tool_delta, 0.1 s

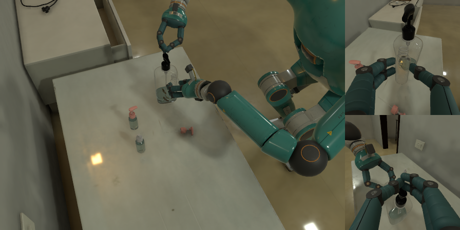R -20 760 828, -24 37 -90, -97 -16 19, 0, tips 0 -4 145, 12 4 146, -12 4 146. L 15 865 750, -52 58 62, 80 9 59, 25, tips 0 21 145, 12 -21 146, -12 -21 146. Camera 1455, 0 81 58, 100 0 0

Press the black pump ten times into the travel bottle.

R497499502t500503499i500498499m500498499 L510501501500499501485t500486495i500511497m500511497
